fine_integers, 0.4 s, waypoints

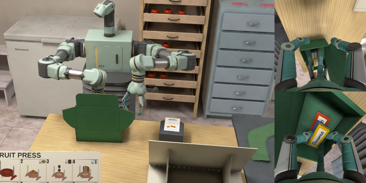R 497 -10 887, 0 -1 -100, -100 3 0, 36, tips 0 -30 146, 19 14 145, -20 14 145. L 524 178 963, 21 -6 -97, 87 46 17, 66, tips 0 41 146, 35 -20 147, -35 -20 146. Base. Camera 1977 224 1938, -86 -2 -51, -4 100 2
49665,-997,88731,21862,-22461,39,3623,0,-3026,14620,1944,1388,14457,-1981,1391,14489,52447,17845,96302,15299,24933,945,6564,0,4084,14636,3543,-2047,14657,-3527,-2031,14635,0,0,0

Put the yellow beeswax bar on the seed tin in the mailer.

50035,-183,84931,22149,-22288,11,2163,0,-2128,14374,1659,857,14293,-1522,818,14252,52486,17735,96321,15230,24982,924,6572,0,4038,14641,3527,-2121,14657,-3481,-2101,14634,5,2,4
